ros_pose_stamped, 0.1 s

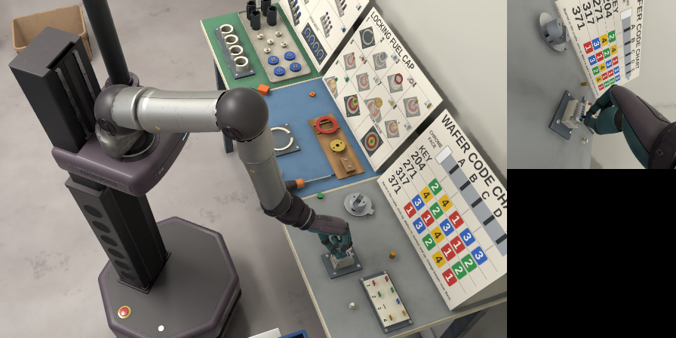R 611 32 64, 49 -37 -79, 76 62 18, 0, tips 15 39 125, 16 54 126, 7 44 68, -10 41 60, -21 40 54. Base. Camera 674 -592 1275, -25 53 -81, 92 40 -3
pose: {position: {x: 0.6112, y: 0.0315, z: 0.0644}, orientation: {x: 0.433, y: 0.842, z: -0.056, w: 0.318}}
gripper: {position: 0.0000}
thumb: {thumb_x: 0.0148, thumb_y: 0.0393, thumb_z: 0.1248}
index: {index_x: 0.0164, index_y: 0.0535, index_z: 0.1261}
middle: {middle_x: 0.0067, middle_y: 0.0440, middle_z: 0.0676}
ring: {ring_x: -0.0096, ring_y: 0.0409, ring_z: 0.0598}
little: {little_x: -0.0214, little_y: 0.0405, little_z: 0.0540}
base: {forward: 0.0000, left: 0.0000, turn_left: 0.000}

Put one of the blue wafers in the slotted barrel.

pose: {position: {x: 0.6112, y: 0.0314, z: 0.0643}, orientation: {x: 0.433, y: 0.842, z: -0.056, w: 0.318}}
gripper: {position: 0.0042}
thumb: {thumb_x: 0.0148, thumb_y: 0.0303, thumb_z: 0.1238}
index: {index_x: 0.0154, index_y: 0.0626, index_z: 0.1251}
middle: {middle_x: 0.0067, middle_y: 0.0440, middle_z: 0.0697}
ring: {ring_x: -0.0096, ring_y: 0.0409, ring_z: 0.0618}
little: {little_x: -0.0214, little_y: 0.0405, little_z: 0.0550}
base: {forward: -0.0002, left: 0.0001, turn_left: 0.000}
